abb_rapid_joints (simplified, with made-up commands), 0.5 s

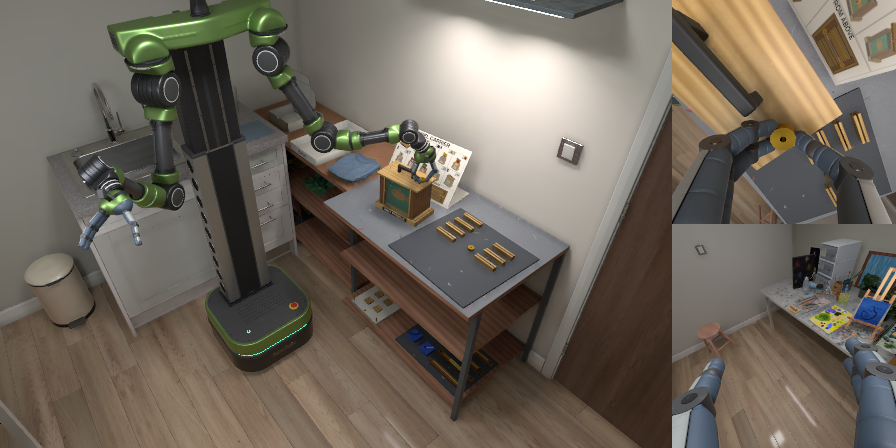R joints 56 10 132 57 -94 77, 473 -557 499, 71 -50 -50, -57 -82 0, 126, tips 0 -75 146, 12 74 147, -12 74 147. L joints 43 23 80 -8 -64 -168, 505 640 212, 0 0 -100, 58 82 0, 16, tips 0 18 145, 12 -15 146, -12 -15 146. Torso joints 781. Base. Camera 1652 -627 1331, -64 45 -63, 60 80 -4
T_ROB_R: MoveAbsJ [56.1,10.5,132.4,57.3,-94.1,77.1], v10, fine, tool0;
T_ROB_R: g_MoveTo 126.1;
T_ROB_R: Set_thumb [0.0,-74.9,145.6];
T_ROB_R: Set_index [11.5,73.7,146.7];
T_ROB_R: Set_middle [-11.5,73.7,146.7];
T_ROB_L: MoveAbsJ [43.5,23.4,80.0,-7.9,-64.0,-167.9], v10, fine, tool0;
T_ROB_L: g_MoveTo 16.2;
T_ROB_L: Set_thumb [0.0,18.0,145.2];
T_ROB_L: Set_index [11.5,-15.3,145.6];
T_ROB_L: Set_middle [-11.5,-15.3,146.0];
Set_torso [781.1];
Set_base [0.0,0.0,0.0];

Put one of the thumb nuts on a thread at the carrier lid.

T_ROB_R: MoveAbsJ [56.1,10.5,132.3,57.2,-94.1,77.1], v10, fine, tool0;
T_ROB_R: Set_index [11.5,73.6,146.7];
T_ROB_R: Set_middle [-11.5,73.6,146.7];
T_ROB_L: MoveAbsJ [39.8,27.0,74.1,-30.6,-75.5,-128.4], v200, fine, tool0;
T_ROB_L: g_MoveTo 26.1;
T_ROB_L: Set_thumb [0.0,23.4,145.6];
T_ROB_L: Set_index [11.5,-20.5,145.9];
T_ROB_L: Set_middle [-11.5,-20.3,146.3];
Set_base [0.0,0.1,0.0];
